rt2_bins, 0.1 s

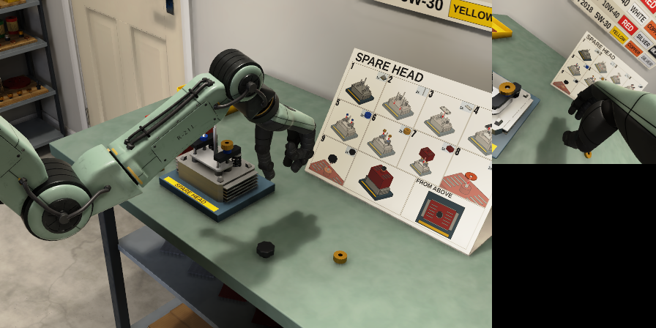R 687 -208 147, 0 0 -100, 97 -24 0, 36, tips 19 28 149, 31 84 150, 8 84 150, -14 48 79. Base. Camera -168 -759 785, 68 51 -53, 59 -80 0

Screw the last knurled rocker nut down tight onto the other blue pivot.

0 126 111 120 129 128 139 174 128 128 128 128 128 128 128 128 128 128 128 128 128 128 128
